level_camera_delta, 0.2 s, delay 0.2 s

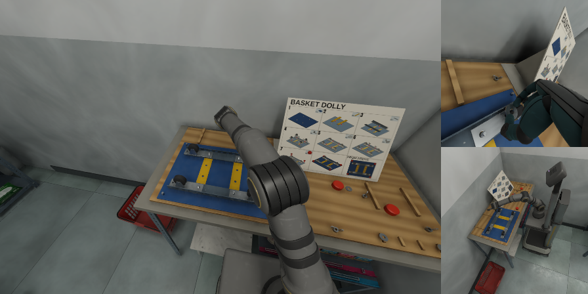R 112 511 512, -3 100 7, 97 1 26, 10, tips 14 23 91, 15 53 92, 5 38 53. Base. Head 11 45. Camera 1494, 0 71 71, 100 0 0

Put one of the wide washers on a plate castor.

R474553496492526498490t501505498i501495498m500500500
